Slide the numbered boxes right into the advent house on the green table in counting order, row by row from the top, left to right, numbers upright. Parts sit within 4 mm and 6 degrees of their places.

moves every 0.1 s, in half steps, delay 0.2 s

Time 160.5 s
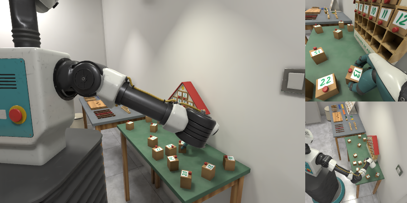C515 R540619463448585510519500598042t515518624i524574625m507575625r490541564l479539558e528551366

R472434512511470477500l501500498
R467426526516460466500r500500497l500500498
R469428539517458461500l500500498
R472430553520460456500r500500497l500500498
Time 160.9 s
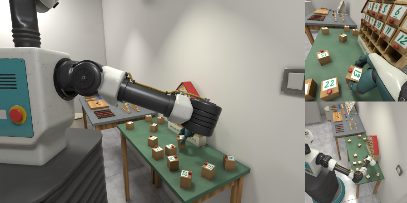C515 R538609464455589508506494600040t515519624i523574625m506574625r490540561l479540555e532543365

R475438562521466451500
R474456566523474450500r499501498l500501498
R471472574523480447500
R470488581520488447500
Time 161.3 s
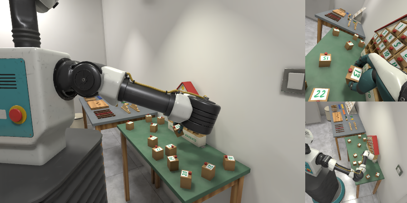C515 R534598475482598512477484596040t515519624i523574625m506574625r491540558l479540553e532542368

R467496587518494446500r500501499l500501499
R466502589514498447500
R461506590511502447500
R460506597508506447500r500501499
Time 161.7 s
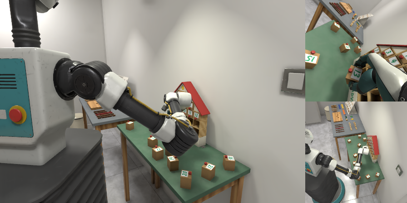C515 R530596491515596524463483591040t515519624i523574625m506574625r490542557l478541552e520566379

R458504603507510446500
R458500612506510445500
R459498616504510443500
R466492606501508449500
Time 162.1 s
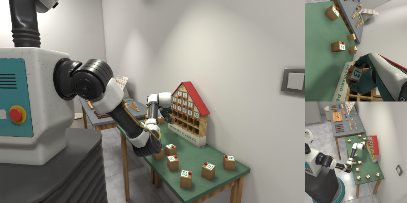C515 R523596513551582527463492593040t515519624i523574625m506574625r490542556l478542551e484585409

R475488584502506460500
R490488548501504476500
R496496518
hold
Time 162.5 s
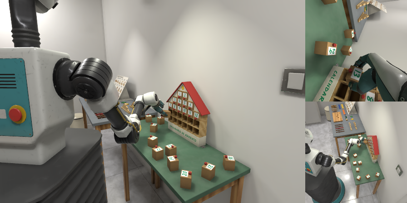C515 R519594530571566525466500594040t515519624i523574625m506574625r490543556l478542551e469581423

hold
hold
hold
R501494501499498501500
R506492505499496504500
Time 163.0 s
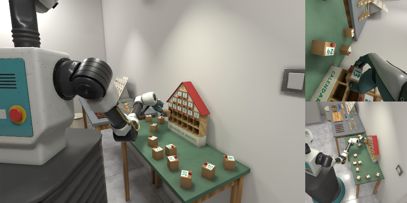C515 R519594531572564525467501594040t515519624i523574625m506574625r490543556l478542551e468580425

R510488510
R509490511t500517497i500491498
R509490511
R510490510501498496500
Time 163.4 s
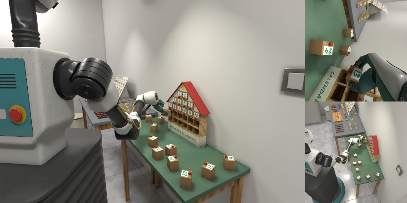C515 R520594532571566526465501594040t515519624i523574625m506574625r490543556l478542551e469578426

R516498504504490490500
R520504499509482484500
R524508498511480483500
R523506499509482484500
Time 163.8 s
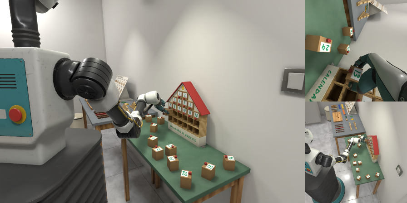C515 R523593534572563529461501592040t515518625i524573625m506573625r490543556l478542551e471577428

R514502500
R504498498501496496500
hold
hold
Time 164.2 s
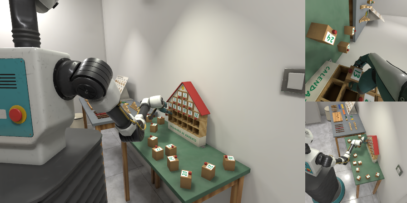C515 R527595535573555540453500588040t514518624i524573625m506573625r490543556l478542551e475579423

R500498500t501514498i499494499m500494499
Rt500505500i500498500m500498500
Rt500499500i500501500m500501500
R497500497500500500500t500497500i500503500m500504500
R486500492t500496500i500505500m500506500
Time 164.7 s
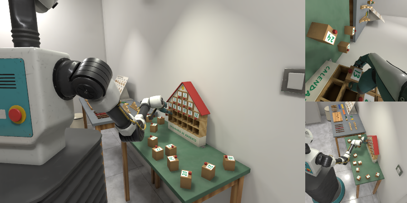C515 R527595535574555540452500588042t514517625i524573625m506574625r490543556l478542551e475579423

R471498484t500496499i500507500m500507500r500500503l501498502
R456496477t500498500i500504500m500504500r500499504l501497503
R455494472500502500500r500498507l500498505
R474490467r500499504
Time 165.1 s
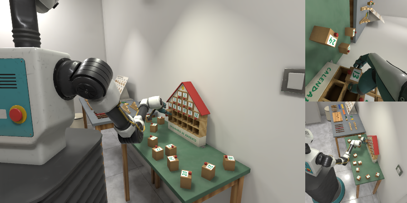C515 R524595533574555540452500588052t514513624i524580625m506580625r490542558l479541552e474580422

R502486463r500500504l500500503
R526488475500502500500r500500502
R539490493r500500502l501500502
R541494512r500500502
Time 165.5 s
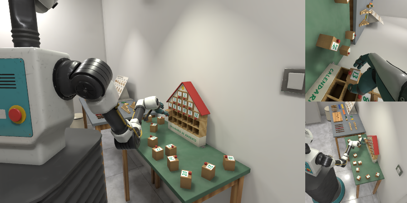C515 R521594527574555539453500588053t514513625i524580625m506581625r490541563l478539557e471585417

R534496516r500500502l500500502
R526496513r500499501
R517494508l500500501
hold
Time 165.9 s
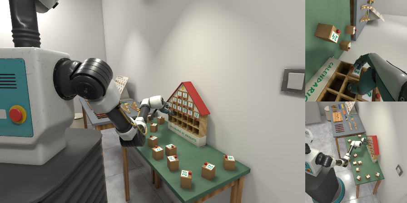C515 R528593529574555539454500589053t514513625i524580625m506581625r490541566l479539559e476582418

hold
Rm499501501
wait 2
R494494495
R484496491m499501502
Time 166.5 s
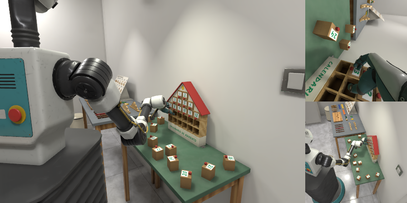C515 R530593530574555539453500588053t514513625i524580625m507580624r490540566l479539559e477581419

R469496487m499501501
R454498487501500501500
R434500506505498513500m500500499
R419506531509496528500
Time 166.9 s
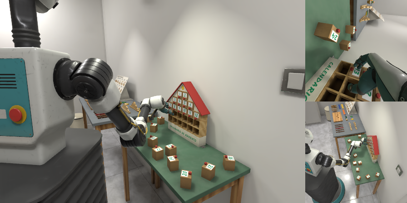C515 R527593528574555539454500589053t514513625i524580625m506581626r490540566l479539559e476583418

R407508555512494542500
R404512566517496549500
R403510571518504553500
R404510566517512558500
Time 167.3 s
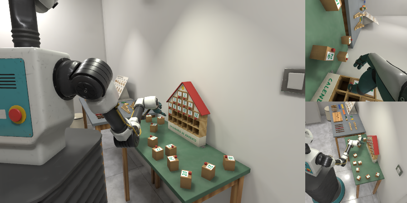C515 R510596535561566544453485587053t514513625i524580625m506581625r490540566l479539559e467582422

R411506559514522555500
R423508546511530549500
R440506531510536542500
R454504520508538535500
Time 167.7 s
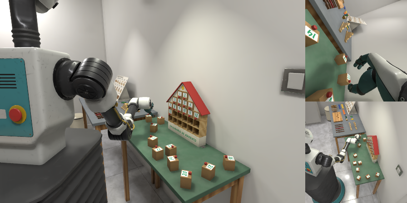C515 R494598547541578548468464587053t514513625i524580625m506581625r490540566l479539559e460578428

R457500514507538534500
R452500513505540535500
R446500507498540540500
R445500500494538544500
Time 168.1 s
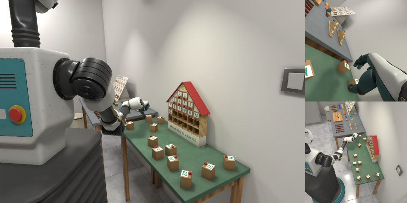C515 R484600552531585543501455589053t514513625i524580625m506581625r490540566l479539559e452575432

R443498490487536548500
R444502483483532550500
R441506475479526554500
R444514466477522553500
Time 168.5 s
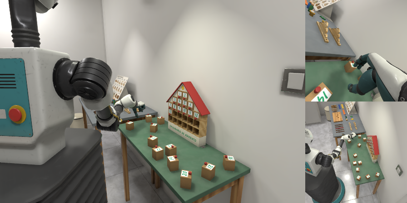C515 R473602552515593534535463586053t514513625i524580625m506581625r490540566l479539559e446570436

R448524465479516546500
R457528467484512534500
R472522477491506521500
hold
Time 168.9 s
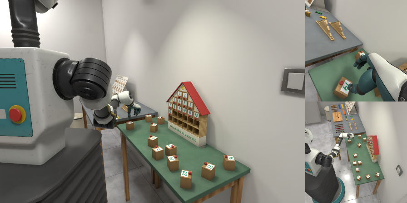C515 R461605546487597520557491582053t514513625i524580625m506581625r490540566l479539559e443568437

hold
hold
R499496499
hold
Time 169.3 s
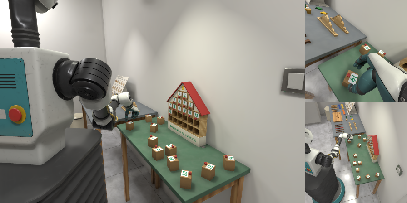C515 R457608543478596516559500581053t514513625i524580625m506581625r490540566l479539559e442569436

R496506499
R494526497
R494544497500502500500
R497548497
R499538499t501505500i500495500m500495500
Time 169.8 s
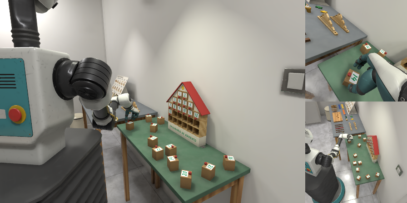C515 R457611543478596516559500580053t514513625i524580625m506581625r490540566l479539559e442570436

R499524499
R499510499i500495500m500495500
R499502499t500505500i500495500m500495500
Rt500500499i500499500m500495500
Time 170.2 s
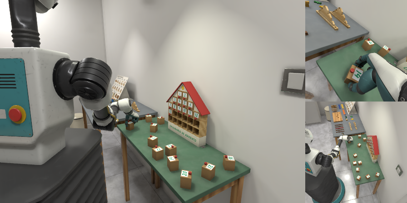C515 R457619543478596517560500580045t515516625i524576625m506576625r490540566l479539559e443570436

R497498497t500502499i500499500m500499500
R497490497t500509498i499496499m500497499r500500499l500500499
R497478497t501517497i499493499m500495498r500500497l501500497
R510458504503498491500t501518497i499492499m500493498
R530436518508496477500t501518497i499491499m500492498r500500497l501501497
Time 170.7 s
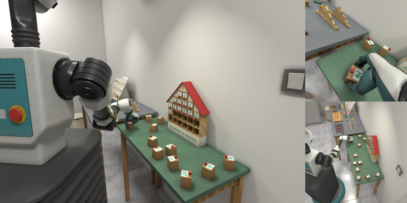C515 R457618543478596517560500580042t515517624i524574625m506575625r490540565l478539559e442570436

R547422526512492461500r500500497l501501497
R556418525516490451500m500491498
R554428518518488446500r500500497l500500498
R551438510518486443500
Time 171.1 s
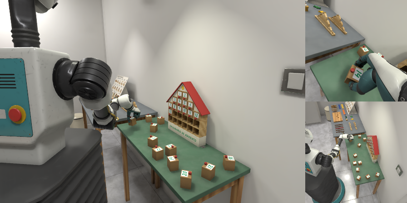C515 R462609546490597520557489581040t515519624i523574626m506575625r490540562l479540555e443569437

R547456503515484443500r500501497l500500498
R549470497513480443500
R551486490508476445500
R552494483504472446500r499501498l500501499
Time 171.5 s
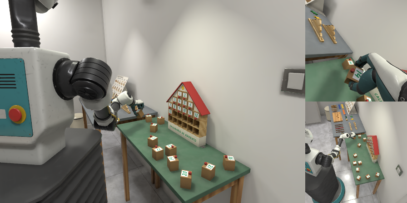C515 R474597550523592532540462583040t515519624i523574626m506574625r490540559l479540553e444571435

R549496475499470452500
R547494470490470458500
R542490468488470464500r500502499l500501499
R536490468485470466500
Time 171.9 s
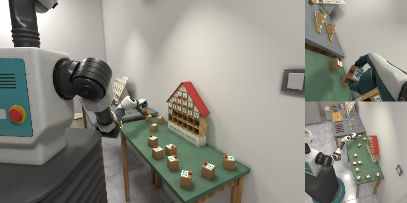C515 R485595547547578540509450586040t515519624i523574626m506574625r490541557l479541552e449578429

R537492464482470467500
R546492458479472461500
R559496446479478455500
R575500436477486451500
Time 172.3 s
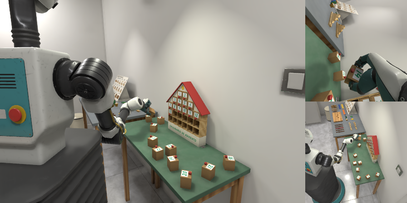C515 R494594542556570544480460589040t515519624i523574626m506574625r490543556l478542551e453582424

R589504427477496451500
R594508427479506452500
R589508435483512457500
R576504451486512465500
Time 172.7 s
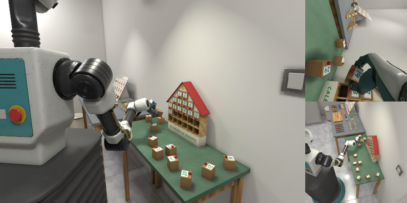C515 R508594530571557541462482591040t515519624i523574626m506574625r490543556l478542551e461587416

R552498472492510476500
R525496485495506487500
hold
hold
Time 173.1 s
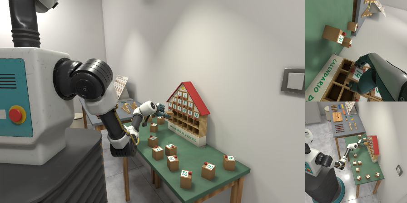C515 R525595519586541531466500594040t515519624i523574626m506574625r490543556l478542551e468589410

hold
R499496499501498501500
R499496499503496503500
R501494501
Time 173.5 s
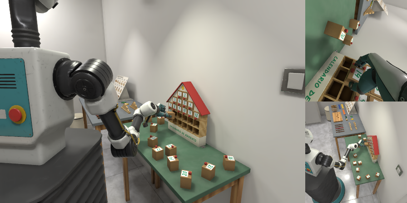C515 R525594519586540530467501594040t515519624i523574626m506574625r490543556l478542551e468589410

R503494506
R507490510
R509490511
R509488511501500499500
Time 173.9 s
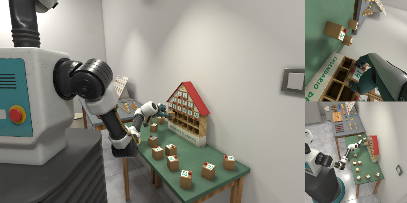C515 R526594520585541532465500594040t515519624i523574626m506574625r490543556l478542551e469589410

R510492510503498497500t502516497i500491498
R517498505505490491500
R524504501508482486500
R527508498508480483500
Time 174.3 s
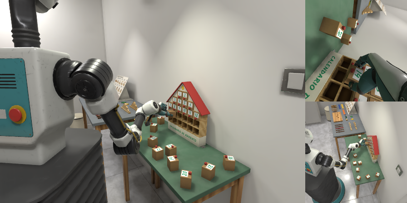C515 R528593522586540532465499594040t515519624i524574625m506574625r490543556l478542551e471588412

R528508499509482484500
R517504500
hold
hold
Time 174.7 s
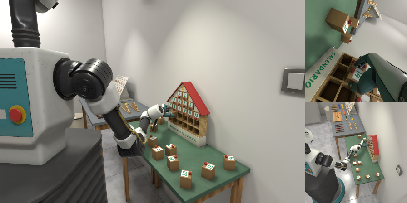C515 R533595523585530544454499589040t516518624i524574625m507574625r490543556l478542551e476588408

Rt501513498i499494499m499494498
R500498500t500504500i500498500m500498500
Rt500499500i500501500m500501500
R497498497t500497500i500503500m500503500
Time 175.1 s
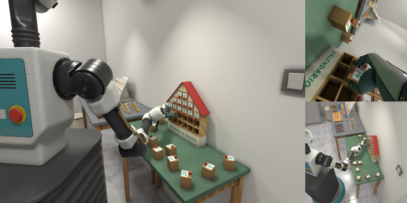C515 R534595523584528546452498588041t516518624i524574625m506574625r490543556l478542551e477588407

R486498492t500496500i500505500m500505500
R473498485t500496500i500506500m500506500r500498504l500499504
R460496478501504499500r500499504l500499503
R457494476501506499500t500499500i499502500r500498507l501498506
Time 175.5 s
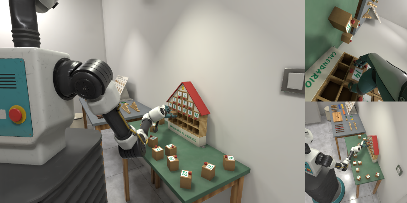C515 R532595522584528546453498588050t515514624i524579625m506579625r490543556l478541551e476589406

R475490468500508500500r500500504l500499503
R499486466500506500500r500500504l500500503
R525488477500504500500m500499500r500500502l500500502
R537490493r500500502
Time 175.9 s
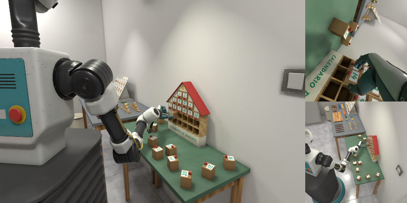C515 R527595517586528543456498590053t515513624i524581625m506581625r490541563l478540556e472592403

R538494509
R531494513r500499501l501500501
R522494512r500499501
R516496507
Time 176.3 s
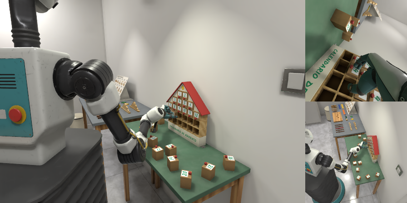C515 R534594517586528542457498590053t515513624i523581625m506580625r490541565l478540558e478590402

Rr500500501
R504496501m500502501l500499501
hold
Rm499503502
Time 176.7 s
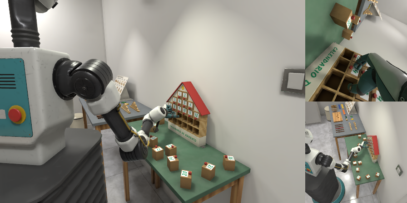C515 R536594518586528542457498590052t515513624i523581625m507579624r490540566l479540559e479589403

hold
R497496497
R490496493m499504502
R477496489
R464496485m500503501
R451498473500500508500m501499500
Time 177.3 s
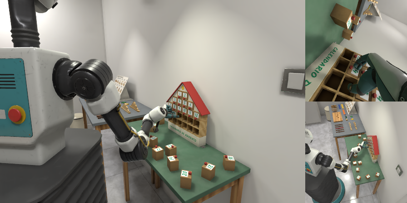C515 R535594518586528542457498590053t515513624i523581625m506581626r490540566l479539560e478590403

R442500454501494525500m501498499
R442502437503490544500
R450502425503490555500
R462498423504494559500
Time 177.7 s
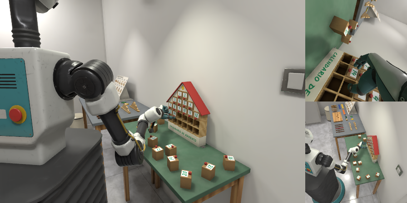C515 R526595511582537544455493589053t515513624i523581625m506581626r490540566l479539560e475594394

R471494423507498559500
R484492424510506559500
R499490428511514555500
R509488435513520551500
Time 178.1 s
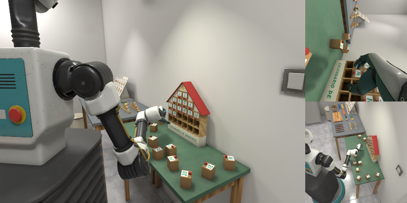C515 R519596499564560549457475587053t515513624i523581625m506581625r490540566l479539560e482594381

R511488442514522546500
R504488449511522546500
R496490455510524548500
R488496464504528551500
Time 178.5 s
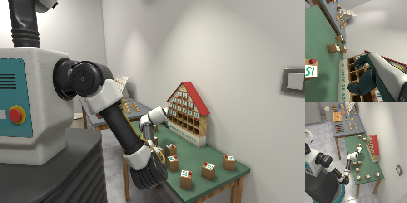C515 R519595486545575548479456587053t515513624i523581625m506581625r490540566l479539560e496587365

R482504472500532550500
R477510484494534550500
R471514489491534550500
R465518497489536550500
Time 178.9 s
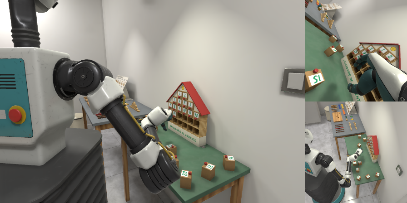C515 R517595478527585545511451587053t515513624i523581625m506581625r490540566l479539560e501582357

R460520504484534549500
R458524510480532547500
R454528514479532546500
R455532515477530542500
